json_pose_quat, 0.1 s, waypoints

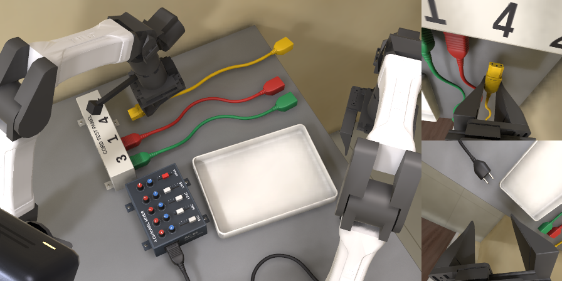R 400 -292 118, -1 2 -100, -3 100 2, 75. L 412 173 38, 13 -11 -98, 72 69 2, 25. Camera -198 -225 1120, 46 19 -87, 33 -94 -3
{"right": {"position": [0.400, -0.292, 0.118], "rotation": [0.006, 0.014, -1.000, -0.010], "gripper": 0.075}, "left": {"position": [0.412, 0.173, 0.038], "rotation": [0.084, 0.391, 0.916, -0.026], "gripper": 0.025}}

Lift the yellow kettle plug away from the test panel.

{"left": {"position": [0.431, 0.148, 0.108], "rotation": [0.078, 0.395, 0.915, -0.026], "gripper": 0.015}}
